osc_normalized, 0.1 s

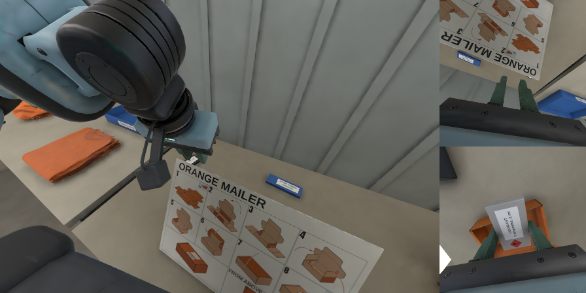R 264 -604 173, 8 -2 -100, 12 99 -1, 58. L 397 136 321, 38 0 -93, 1 100 0, 24. Base. Camera 197 24 534, 73 22 -64, 28 -96 0

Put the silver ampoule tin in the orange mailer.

[0.098, -0.126, -0.068, 0.006, -0.029, 0.059, 0.00, 0.000, 0.000, 0.000, 0.000, 0.000, 0.000, 0.55, 0.000, 0.000, 0.000]
